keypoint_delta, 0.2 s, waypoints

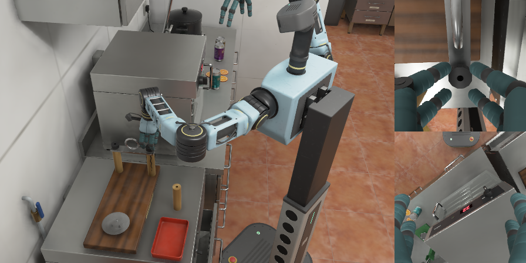R 157 584 1404, 0 100 0, -67 0 -74, 112, tips 19 -66 131, 19 66 131, -19 66 131, -19 -66 131. L -172 978 1110, -7 100 1, 18 0 98, 20, tips 19 18 131, 19 -18 131, -19 -18 131, -19 18 131. Base. Camera 1178, 1 64 77, 100 -1 0

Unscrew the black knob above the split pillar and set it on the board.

R500500500 L500500500525502491473498510t500500500i500500500m500500500r500500500 B500500500
